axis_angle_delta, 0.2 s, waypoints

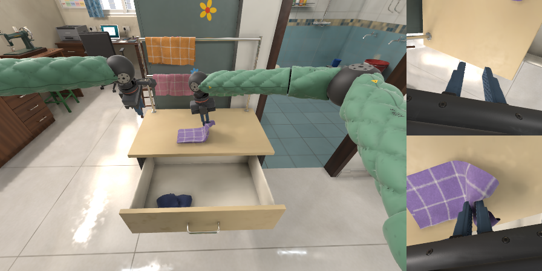R 825 -9 886, 1 -15 -99, 5 -99 15, 9. L 777 275 992, 39 1 -92, -92 -3 -39, 30. Base. Head 0 39. Camera 150 3 1361, 77 0 -64, 0 -100 0

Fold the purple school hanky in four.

right position: -0.1 1.2 0.6; rotation: -0.99 0.06 0.10 2.3; gripper: 0.5
left position: 0.0 0.0 0.0
base: 0.0 0.0 0.0
